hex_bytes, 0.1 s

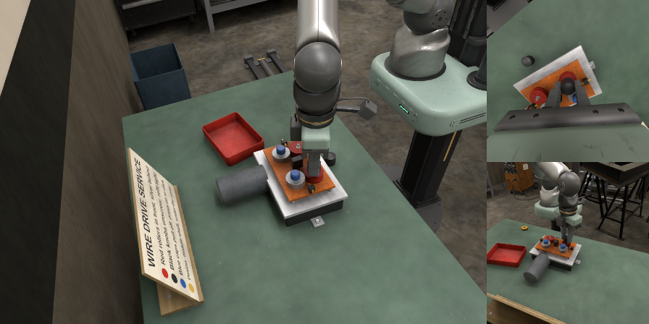R 79 542 507, 0 100 0, -12 0 -99, 26. Camera 648, -8 71 70, 99 12 0

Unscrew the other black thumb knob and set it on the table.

7FF80080081780B52EFFF
